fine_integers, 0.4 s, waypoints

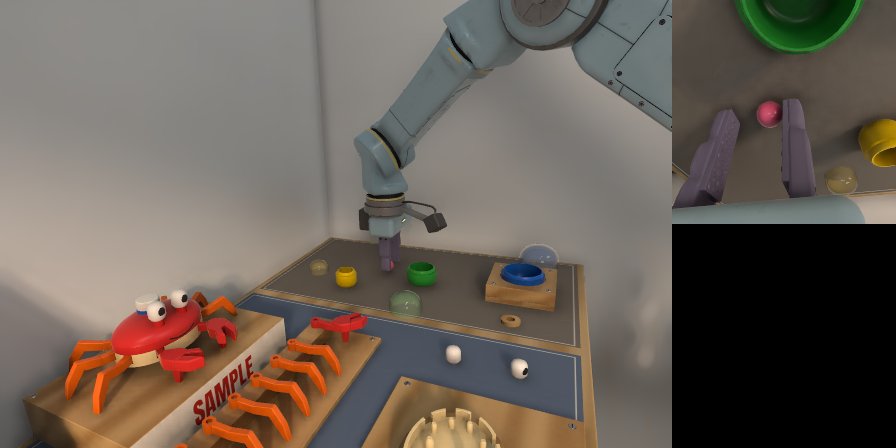R 601 -251 19, 0 0 -100, 0 100 0, 34. Camera 347 394 303, 45 -84 -29, -89 -46 -6
60056,-25098,1903,-1,31416,9,3399

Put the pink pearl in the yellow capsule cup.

60064,-25097,1873,1,31415,4,1499
